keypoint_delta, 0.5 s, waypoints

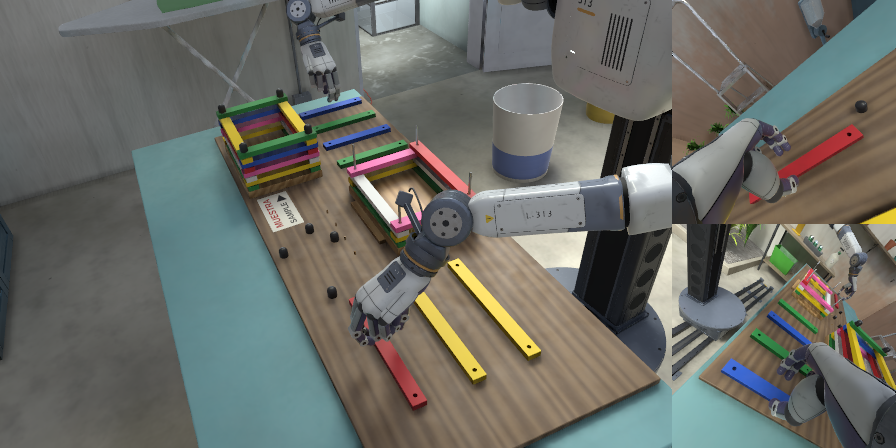R -90 692 1433, 0 100 0, 38 0 -93, 36, tips 15 22 124, 24 73 126, 6 72 125, -10 40 66, -21 39 59. L 4 694 589, 0 100 0, 93 0 38, 37, tips 15 -21 124, 23 -72 125, 6 -73 125, -10 -41 66, -21 -39 60. Base. Camera 756, -6 63 78, 99 10 0

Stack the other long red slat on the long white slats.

R500500500499501504502501496t500499500i500501500m500501500r500501499l500500500 L501536499493500497505500502t500494500i500505500m500505500r500500500l500500500 B500500500
